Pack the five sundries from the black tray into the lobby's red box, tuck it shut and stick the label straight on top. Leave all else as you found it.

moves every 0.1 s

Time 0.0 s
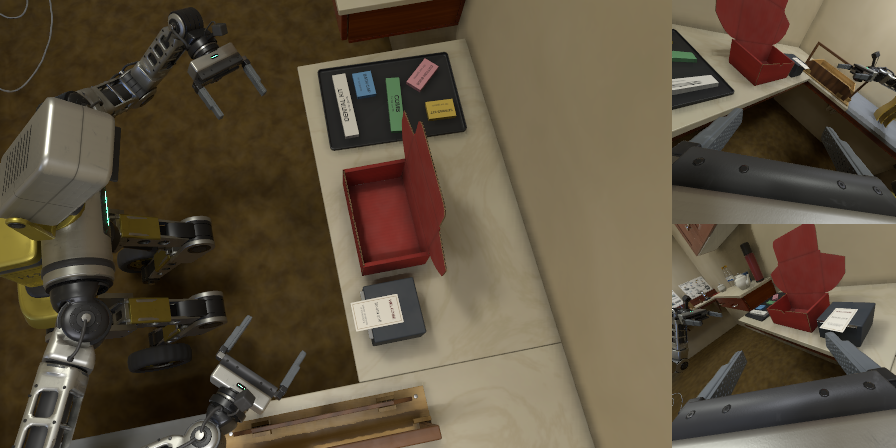C572 R473758281549525584584512447110e378737212 L448767409557531424428475435110e370805445

hold
R500498500 L500498500
R500493500e500493500 L500493500e500493500
R500487500e500486500 L500487500e499486500
R500481500e500481500 L500481500e500481500
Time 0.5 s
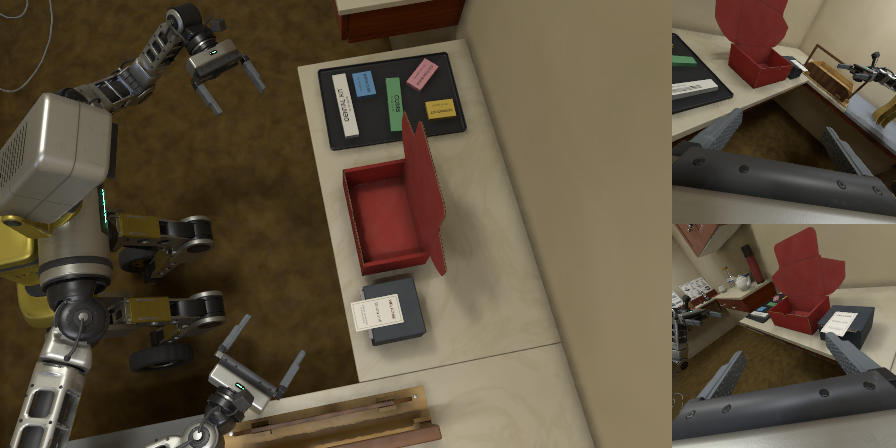C572 R473754281549525583584512447110e378734212 L448763409557531424428475435110e370802445

R500476500e500479500 L500476500e502478502
R500474500e499478500 L500475500e502477502
R500477500e500479500 L500478500e501478501
R500480500e500480500 L500480500e500480500
R500481500e500480500 L500480500e500480500
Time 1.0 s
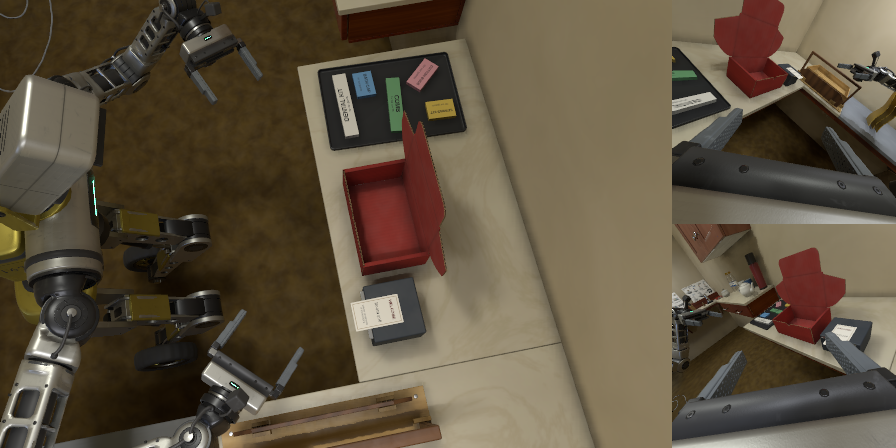C572 R473741281549525584584512447110e377723212 L448751409557531424428475435110e371790446

R500481500e500480500 L500481500e500481499
R500481500e500480500 L500481500e500481499
R500481500e500481500 L500481500e500480500
R500481500e500481500 L500481500e500480500
R500481500e500481500 L500480500e500480500
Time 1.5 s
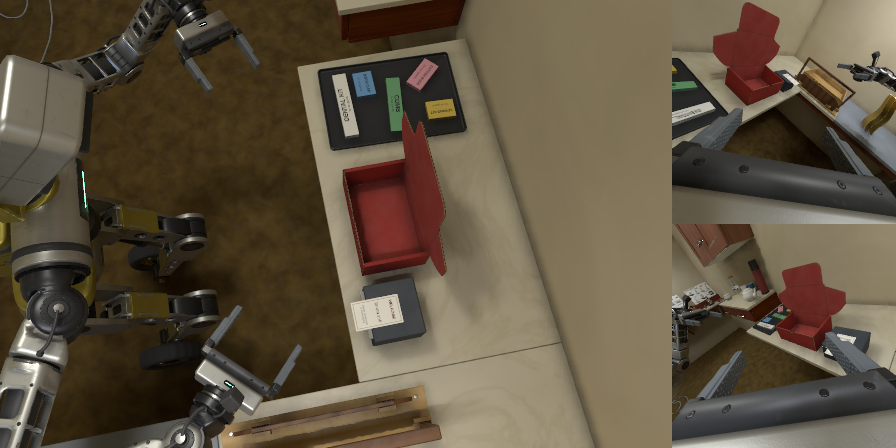C572 R473731281549525583584512447110e377712212 L448741409557531424428475435110e371779446

R500480500e500480500 L500480500e500480500
R500480500e500480500 L500480500e500480500
R500482500e500480500 L500482500e499481499
R500486500e501481500 L500486500e497483497
R500493500e501489500 L500493500e497490497
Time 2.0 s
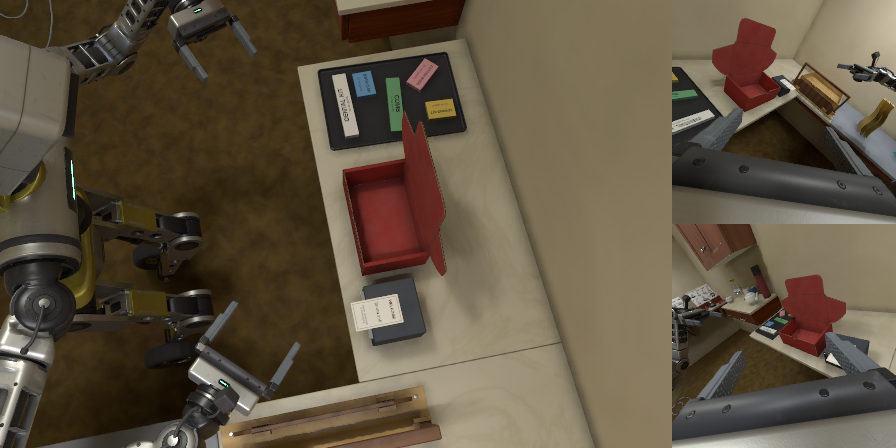C572 R473721281549525583584512447110e378701212 L448731409557531424428475435110e370768445

R500498500
hold
hold
hold
hold
B502500504
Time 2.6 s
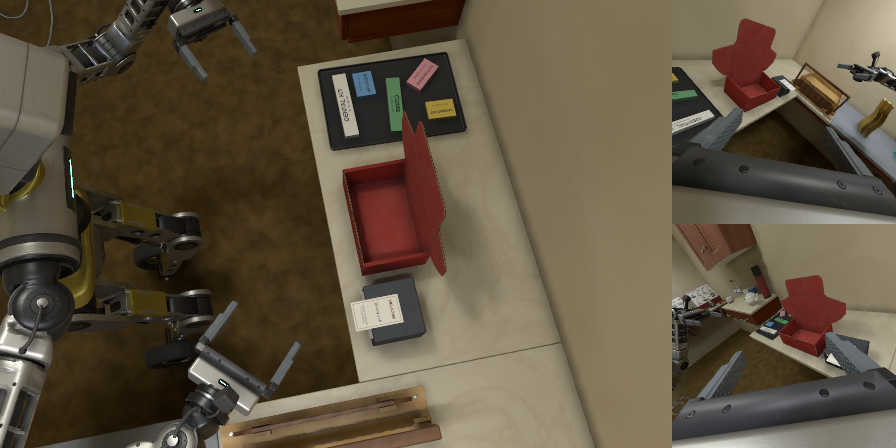C572 R473721281549525584584512447110e378700212 L448731409557531424428475435110e370768445

B506500514
B512500528
R501500501 L501500501 B518501541
R501500502 L500500501 B523501552
R501500502 B527501561
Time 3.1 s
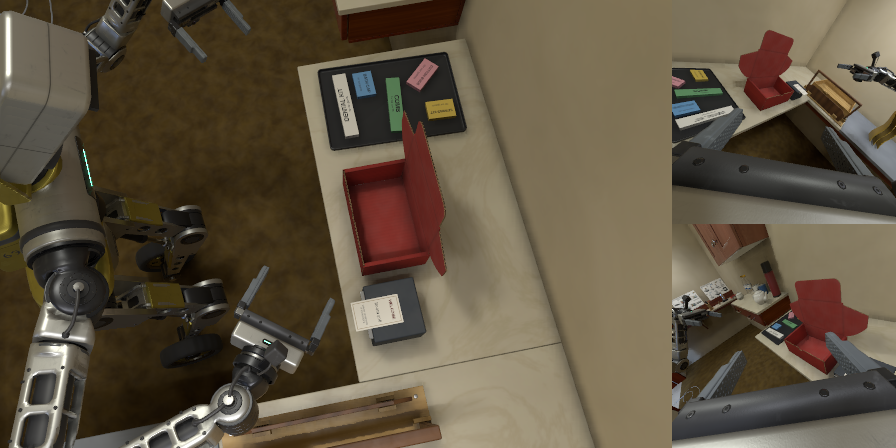C572 R488721301536525590591512460110e400700217 L445730424567531433438475426110e364768447

L500500501 B530502568
B532502572
B532502574
B531502572
B530502568
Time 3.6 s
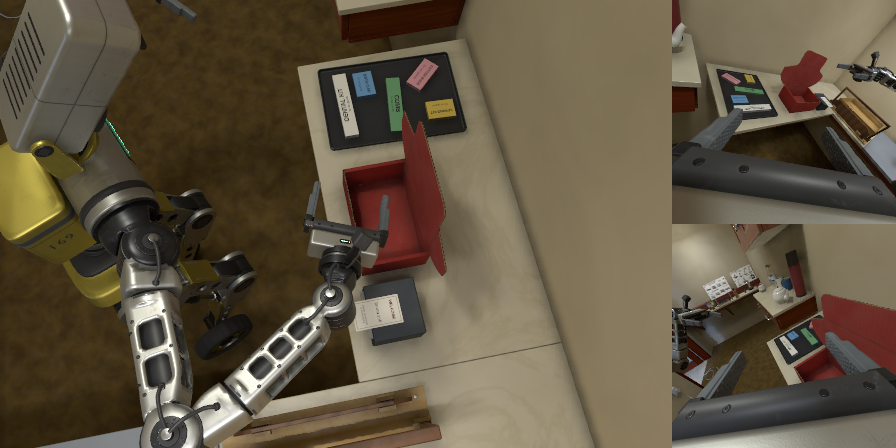C572 R507721339513525596598512483110e446700239 L436730448582531452458475413110e350768451

B527502561
B522502552
B517501540
B512500527
L501500499 B506500514
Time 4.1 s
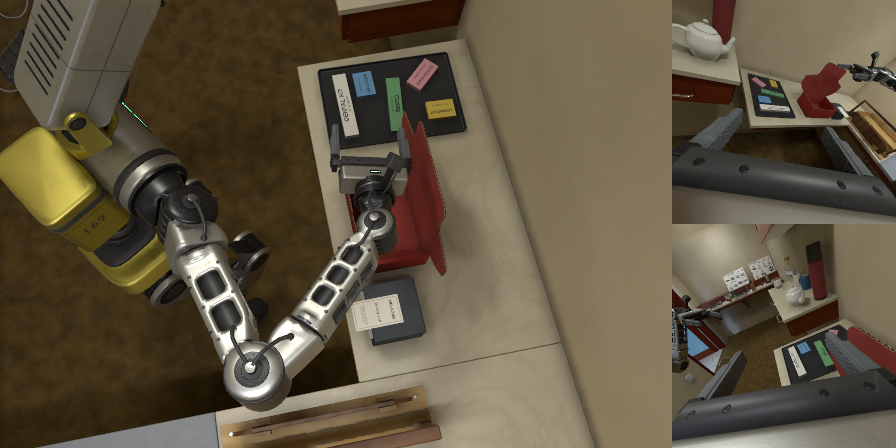C572 R515721370495525597599513502110e473700259 L425731464589531467475475407110e340768451

R500500498 B502500501
B502500487
B504500475
R501500499 L502500500 B506500464
B507499453
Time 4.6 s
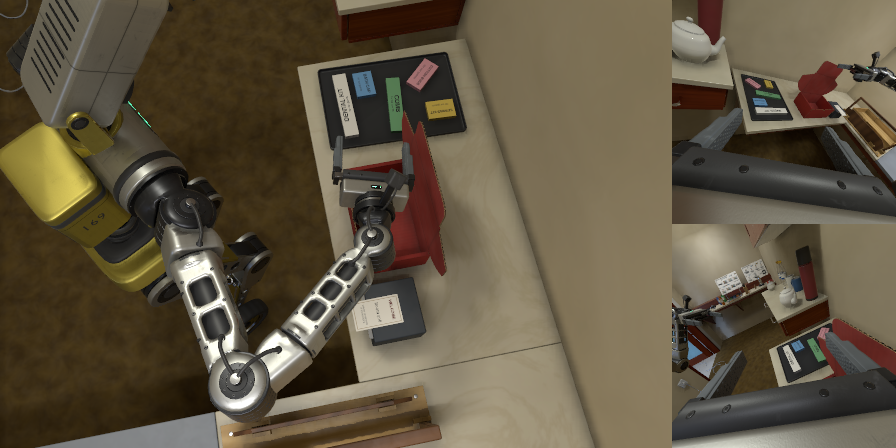C572 R518721360504525597599512493110e468700256 L436730462586531460467475409110e348768455

L501500499 B509499443
B510499436
B511500430
R500500499 B512500426
B512499424
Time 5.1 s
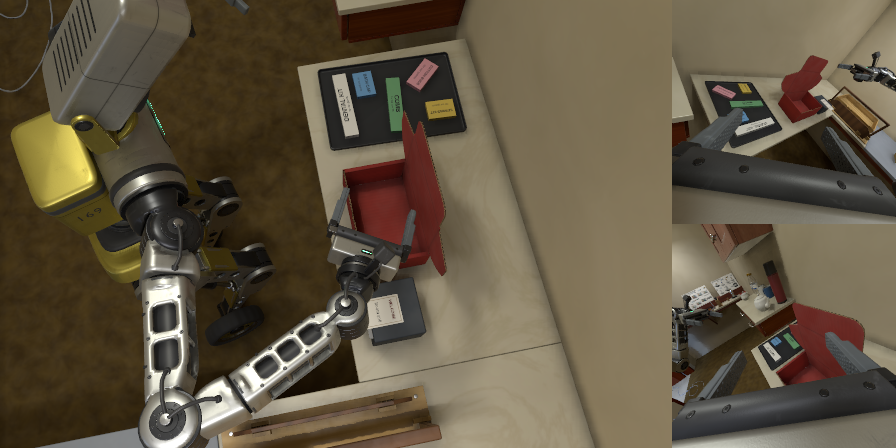C572 R519721331528525592594512468110e446700243 L467731450573531439445475421110e379768466

B512499424
B511499426
B510499430
B510499436
B509500444
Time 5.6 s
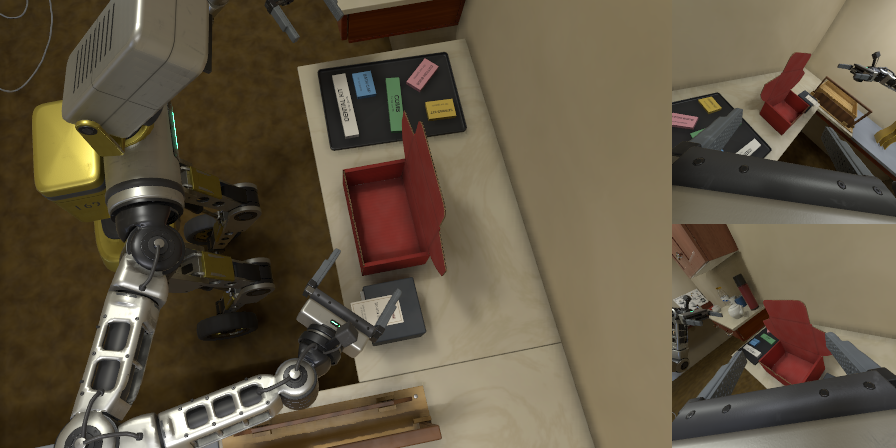C572 R513721301552525582582512444110e418700236 L494731430554531422426475438110e414768468

B507500453
R500500501 B505500464
R500500501 B504500476
L500500501 B502500488
R501500502 L499500502
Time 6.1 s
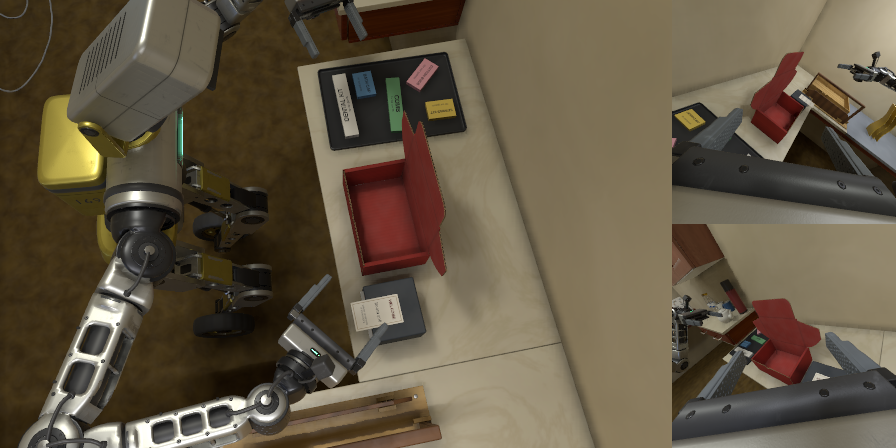C572 R509721291560525576576512436110e406700235 L503731421546531417420475446110e430768467

hold
hold
hold
R506509501495495501460 L500517503506504500460
R511518502490490502460 L501535506512509500460
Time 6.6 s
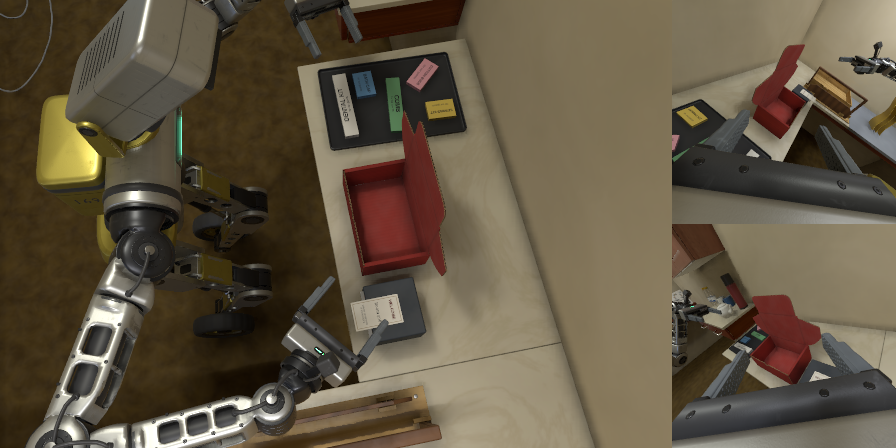C572 R511723291555530578579510440086e408701234 L502735422543536417418478448077e429768467

R515523502487487503460 L503549509517512501464
R515524502486486503483 L502556511520513501500
R515524502486486503500 L501558513521514500500e500496504
R515524501486487503500 L501559513521515500500
R516525500486487503500 L502558513521515501500
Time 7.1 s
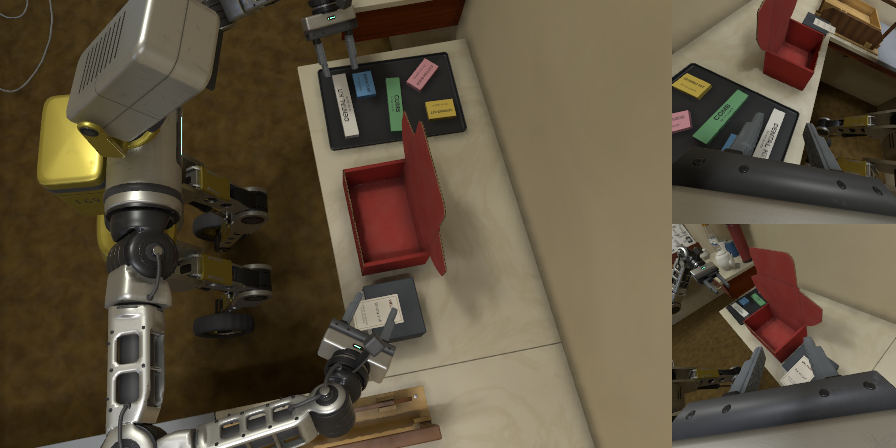C572 R519737292532553579592502461054e429711232 L504766428522566428406494466056e428765470

R516525500486487503500 L502555513521514501500
R516524500486486503500 L502545511517511500500
R515523500486486503500 L501533509512508500500
R513521501488488502500 L501518505507504500500
R510517500490490502500
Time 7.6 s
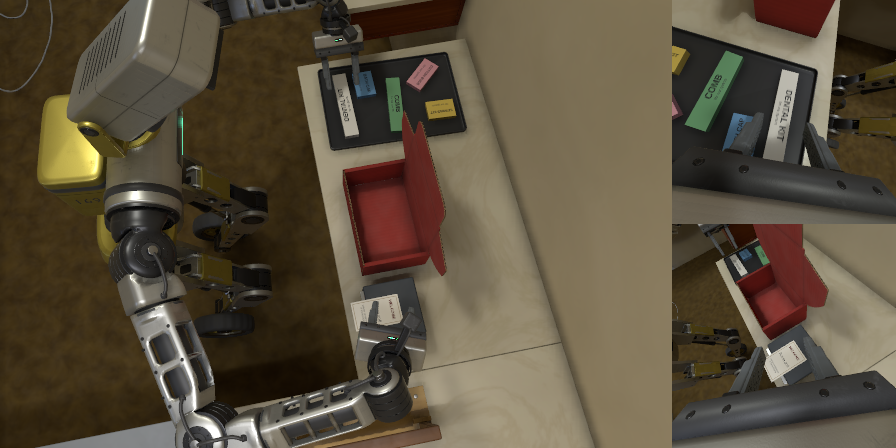C572 R527748292512570570598500483054e451726239 L504785432511581442402500481056e430763471

R506510499494494501500
R502503500
hold
hold
L502509493e501507493
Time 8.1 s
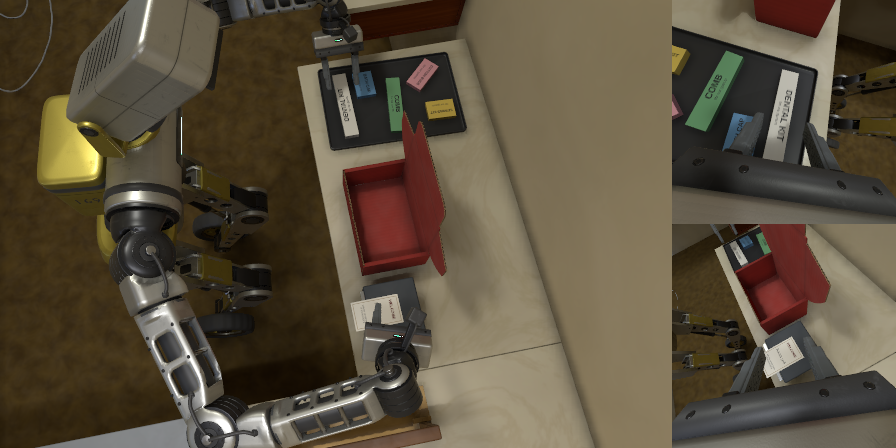C572 R528750292508574567599500488054e455728241 L504784432511581443402500481056e430763471

L504518485
L504522483
L504520486
L503518490
L501514494
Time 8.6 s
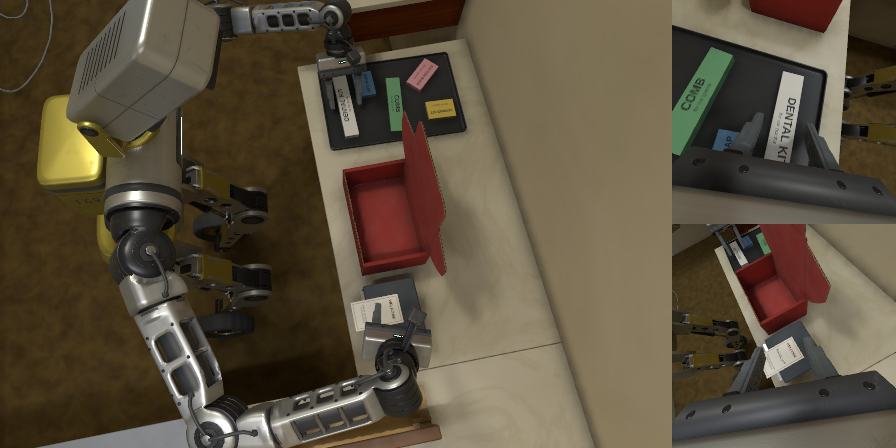C572 R528750292508574567599500488054e455728241 L506796425511581442402500481056e431768466

L500508498
hold
hold
hold
L500500500500500500497
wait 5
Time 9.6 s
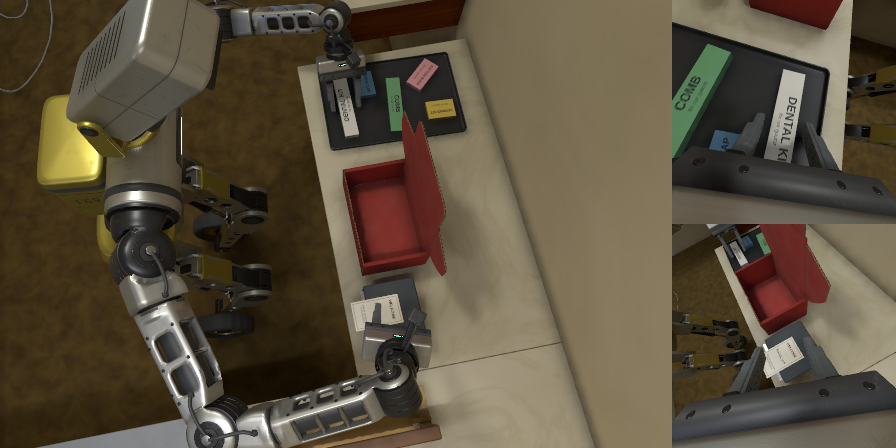C572 R528750292508574567599500488054e455728241 L506797425511581442402500481053e430769465

L500500500500500500497
hold
L500500500500500500497
hold
L500500500500500500497
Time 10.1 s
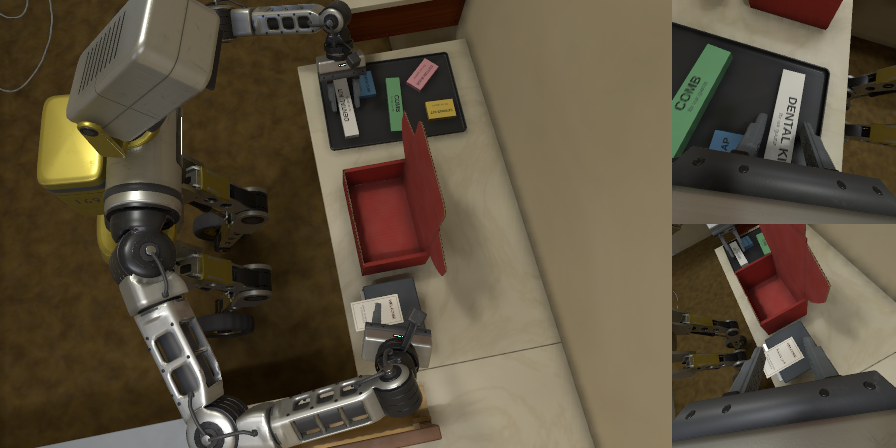C572 R528750292508574567599500488054e455728241 L506797425511581442402500481047e430769465

hold
L500500500500500500497
hold
L500500500500500500497
hold
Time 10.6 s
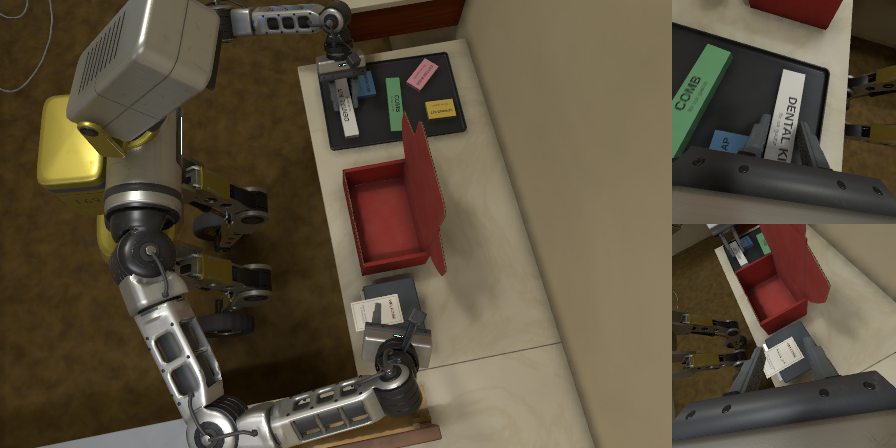C572 R528750292508574567599500488054e455728241 L506797425511581442402500481038e430769465

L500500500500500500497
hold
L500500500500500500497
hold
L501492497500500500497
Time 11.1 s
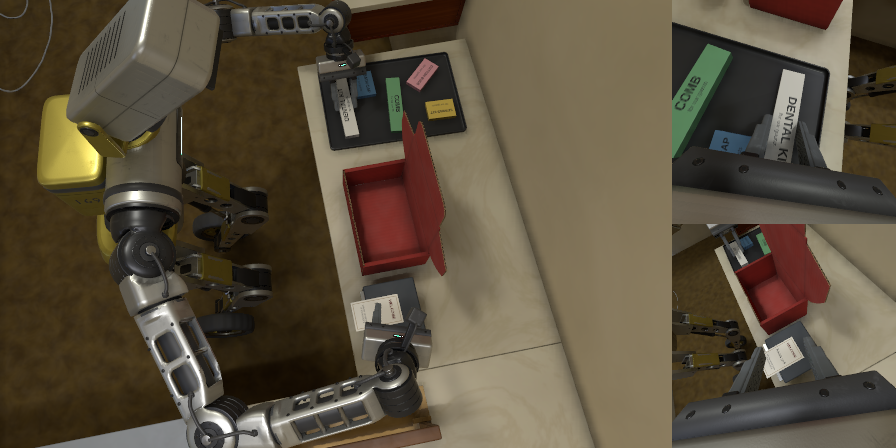C572 R528750292508574567599500488054e455728241 L506797425511581442402500481033e430769465

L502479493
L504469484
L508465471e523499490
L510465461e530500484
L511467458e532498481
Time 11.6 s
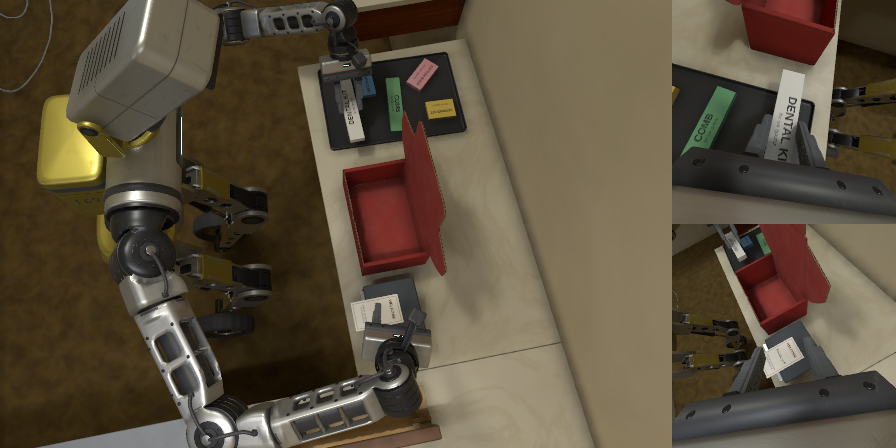C572 R528751292508574567599500488054e455728241 L510781413511581443402500481034e440767462

L512471456e533497478
L512475453e533496475
L512481453e530496474
L512486456e526496473
L511491460
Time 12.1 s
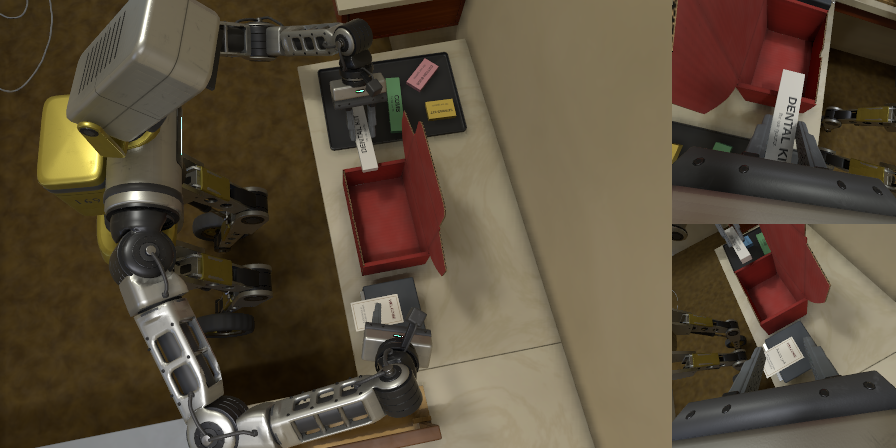C572 R528750292508574567599500488054e455728241 L516769388511581443402500481033e457765448

L510495463
L511499462
L512503455
L514506450e515497465
L514508449e513497462
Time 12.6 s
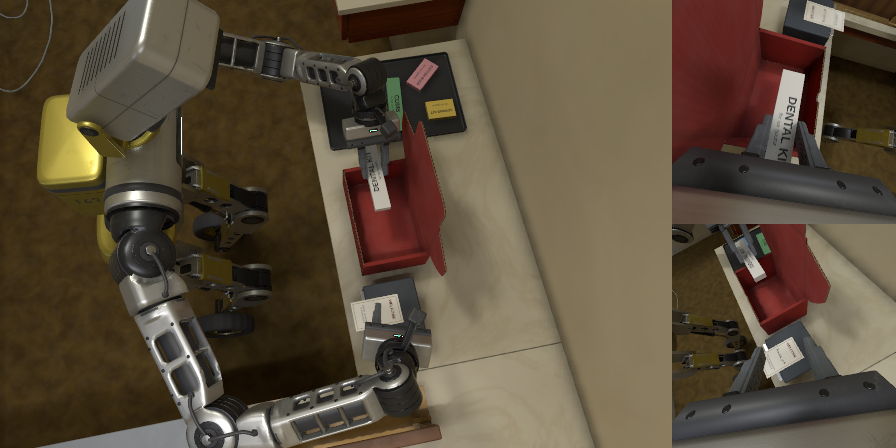C572 R528750292508574567599500488054e455728241 L522769364511581443402499481033e467762433

L512509455
L509509465
L506505479
L502502491
hold
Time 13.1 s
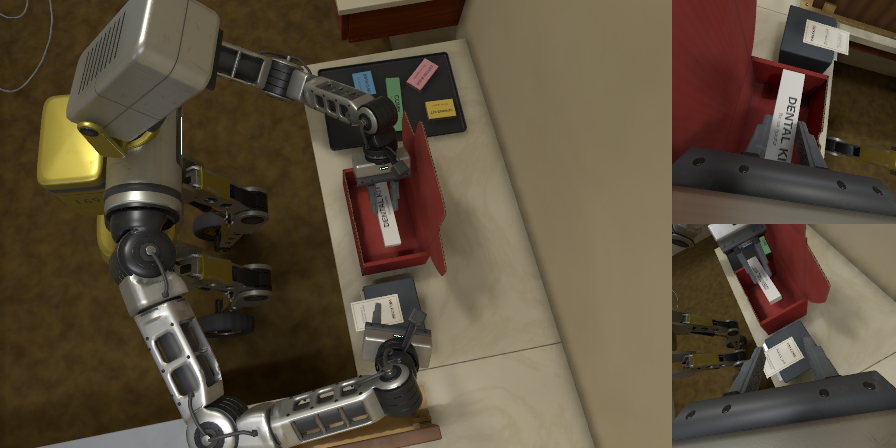C572 R528750292508574567599500488054e455728241 L526773348511581443402500481033e471760421

hold
hold
L502512500
L504524499
L505532498500501500500
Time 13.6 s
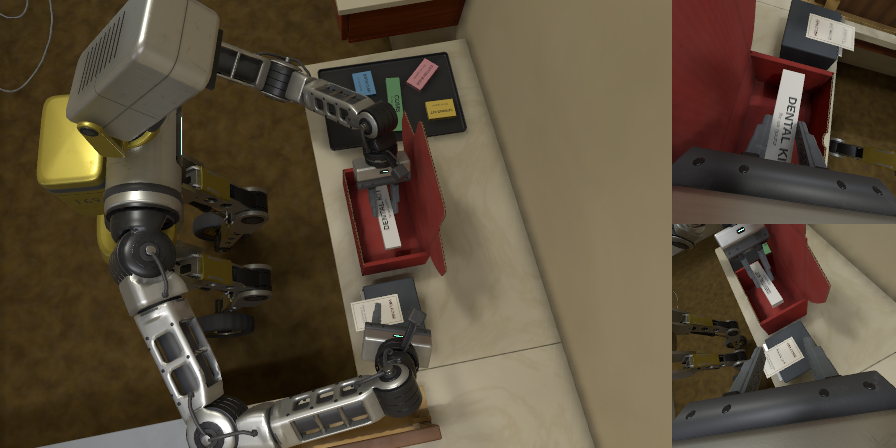C572 R528750292508574567599500488054e455728241 L527778348511581443402500481033e469762421

L505534497
L504534497e492510495
L504531498e493509494
L503524499
L501516500
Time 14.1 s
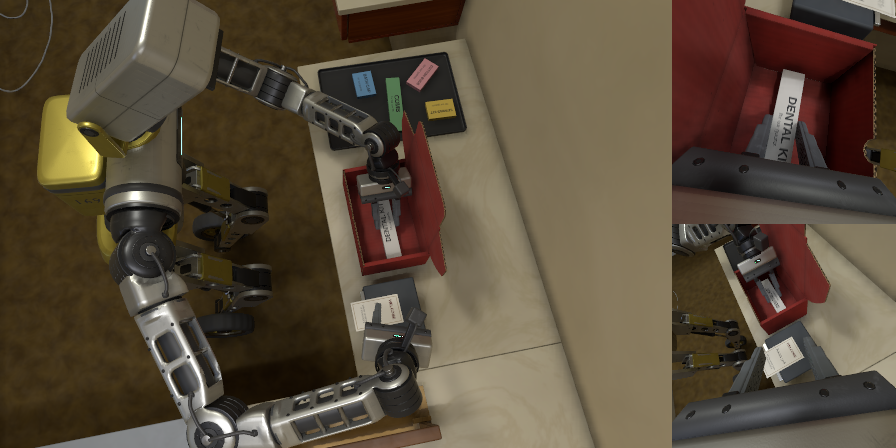C572 R528750292508574567599500488054e455728241 L529795347511581442402500482033e466766419

L500508500
hold
hold
hold
L500500500500501500514
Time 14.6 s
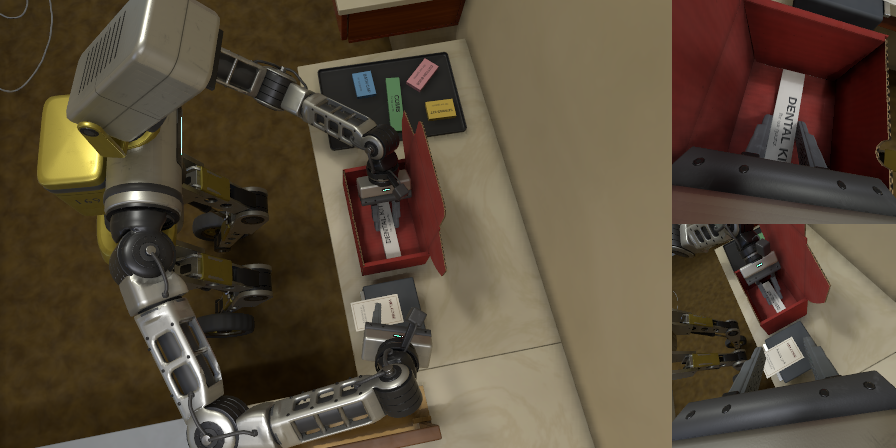C572 R528750292508574567599500488054e455728241 L529797347511581442402500482036e466766419

hold
L500500500500500500500
hold
L499492502500500500509
L497478506
L493466514
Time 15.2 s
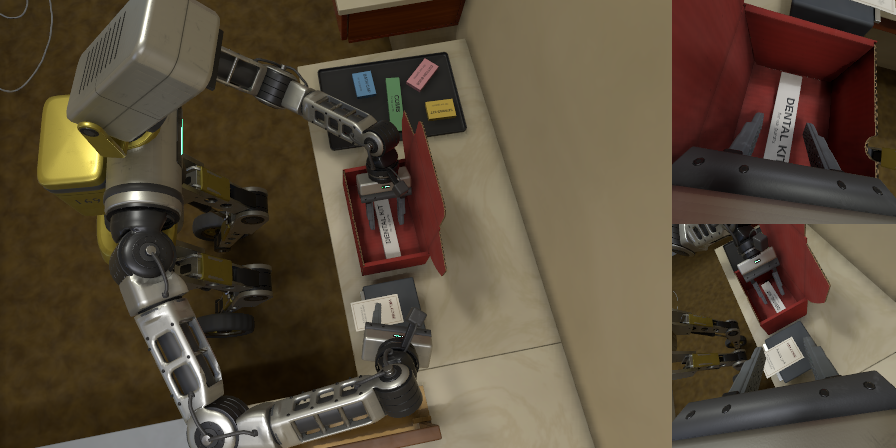C572 R528750292508574567599500488054e455728241 L529792348510581442402500482056e466766421

L488461524499501500500
L485462533498502500500e496500525
R500500500499500500500 L483466540498504500500e493501528
L485475543497505500500e491500530
L489484544496505500500e489499530
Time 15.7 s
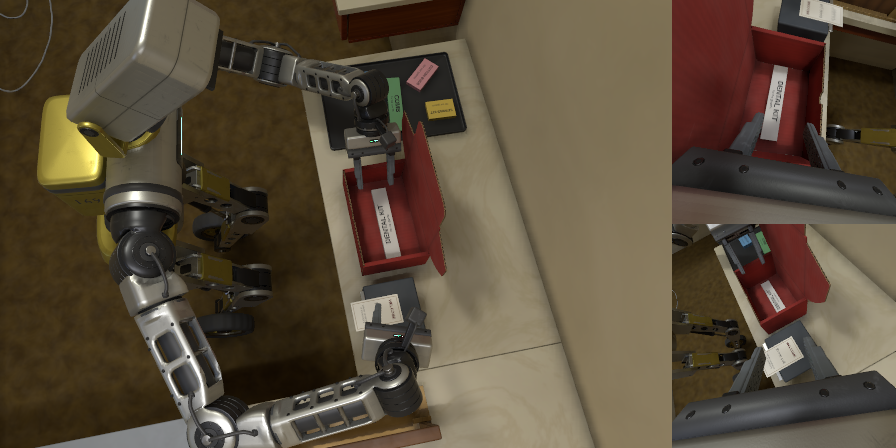C572 R528750292508575566599500488054e455728241 L521774366509579439401500487056e464765435

L493493542497505500500e489499527
L497499538498505500500e490499523
L500504539498503500500e490499521
L504509546499502501500e488498522
L508513552e490496522
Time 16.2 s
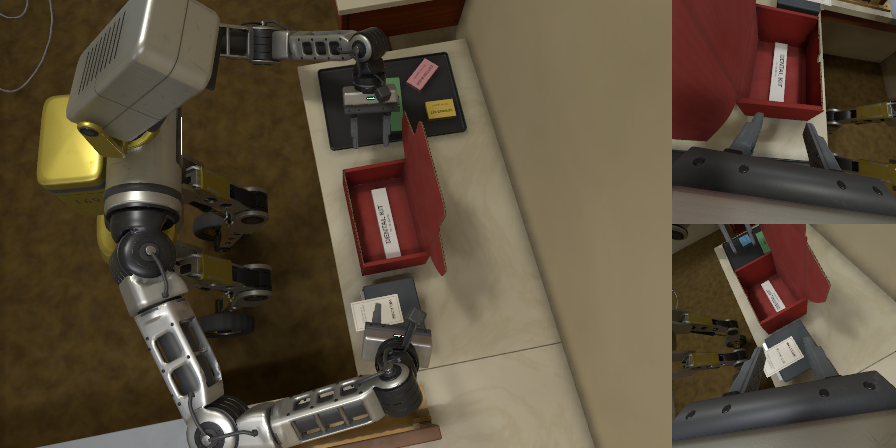C572 R528750292508575566599500488054e455728241 L520774389504576435400500493056e458764448

L512515552e492494520
L515515551500500500500e496491516
L519514550e502488512
L521512549e508485509
L523510549e513481506
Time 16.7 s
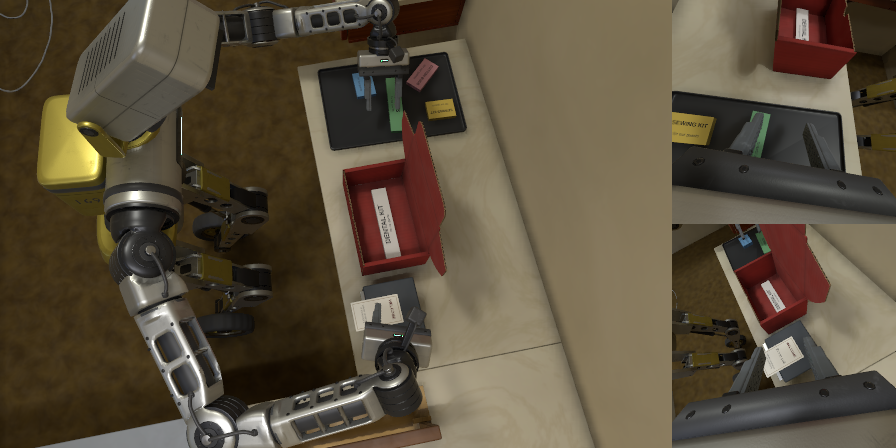C572 R528751292508575566599500488054e455728241 L529781417504576435400500494056e457759456

L521507543
L517506533
L511504521
L505502509
hold
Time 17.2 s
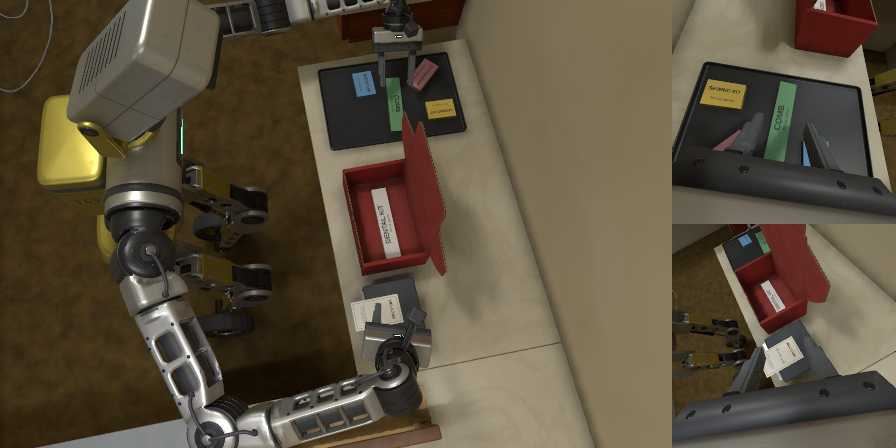C572 R528750292508575566599500488054e455728241 L537784433504576435400500494056e464751457

hold
L500509492
L501518486
L501522484
L501521486
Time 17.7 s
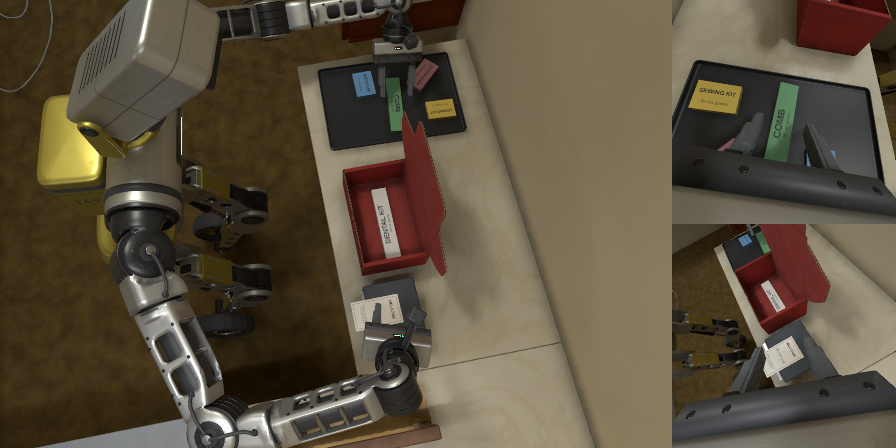C572 R528750292508575566599500488054e455728241 L537790428504576435400500494056e463753455

L500519491
L500515495
hold
L500502499
hold
hold
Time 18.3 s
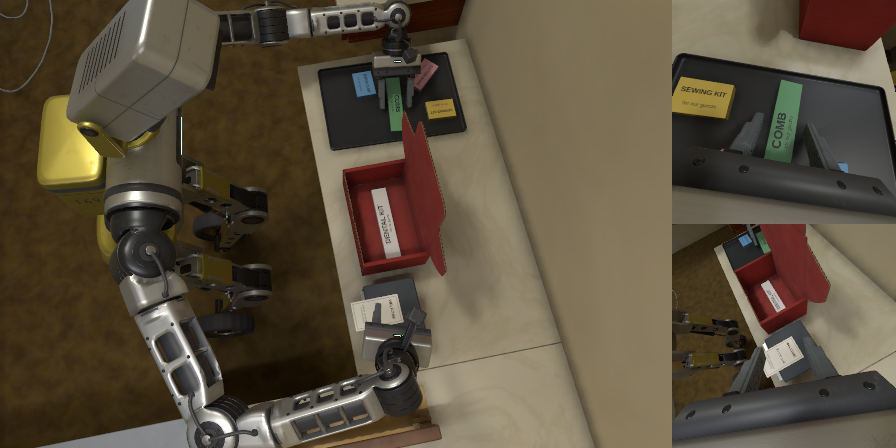C572 R528750292508575566599500488054e455728241 L537797425504576435400500494056e463755453

L500500500500500500475
hold
hold
hold
L499497500
